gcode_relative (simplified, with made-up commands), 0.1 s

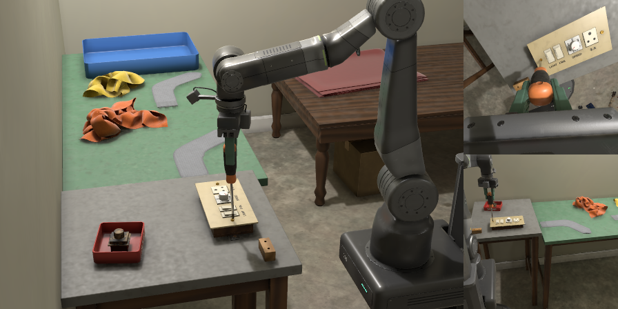R 454 -128 216, 0 1 -100, -34 -94 -1, 31. Base. Camera 758 1290 960, -19 -87 -45, -98 22 -1

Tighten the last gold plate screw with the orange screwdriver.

G91 G1 X0.0 Y0.5 Z0.1 A0.1 B0.0 C12.3 S21.6
